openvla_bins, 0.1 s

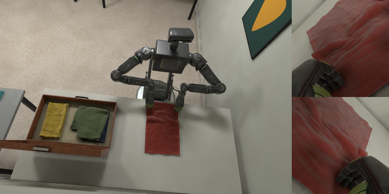R 41 62 1649, -11 44 89, 8 90 -43, 38, tips 15 20 125, 21 74 125, 4 73 125, -12 74 122, -28 76 109. L 274 90 1662, -10 44 89, 20 -87 45, 39, tips 15 -20 124, 21 -74 125, 4 -74 125, -12 -75 122, -28 -76 109. Base. Camera 1516, 10 -43 -90

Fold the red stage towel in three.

128 128 128 128 128 128 76 128 128 128 128 128 128 128 128 128 128 128 128 128 128 128 128 128 128 128 128 128 79 128 128 128 128 128 128 128 128 128 128 128 128 128 128 128 128 128 128
